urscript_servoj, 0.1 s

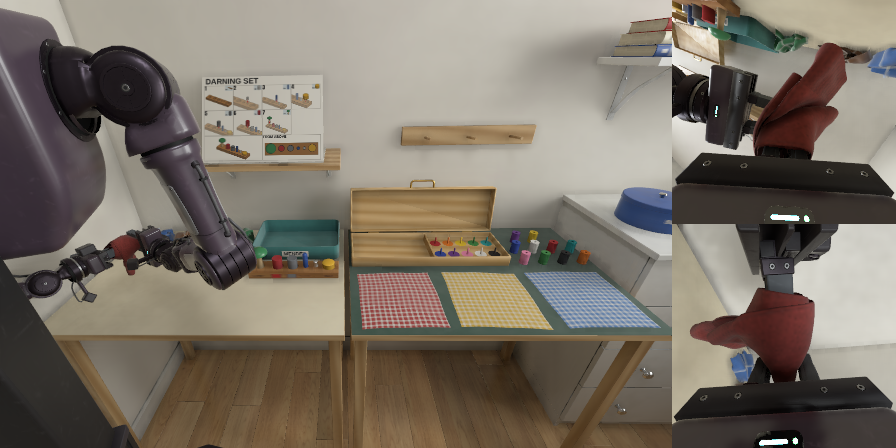R joints -8 14 -27 82 -15 23 -86, 492 2 1003, 73 68 0, 0 0 100, 31. L joints -14 -9 10 80 -59 7 168, 461 13 1003, 68 -73 -1, 71 67 -20, 9. Torso joints 945. Base. Camera -467 -350 1482, 84 -26 -48, -30 -95 -2
servoj([-0.1345, 0.2527, -0.4632, 1.4394, -0.2644, 0.3963, -1.5094]) # right
rq_move(183) # right
servoj([-0.2357, -0.1496, 0.1774, 1.4028, -1.0296, 0.1303, 2.9267]) # left
rq_move(235) # left
set_torso([0.945])
set_base([0.000, 0.000, 0.0000])

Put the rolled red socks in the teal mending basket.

servoj([-0.1326, 0.2470, -0.4668, 1.4350, -0.2623, 0.3949, -1.5127]) # right
rq_move(206) # right
servoj([-0.2330, -0.1504, 0.1747, 1.4006, -1.0345, 0.1331, 2.9283]) # left
rq_move(233) # left
set_base([0.000, 0.000, 0.0001])
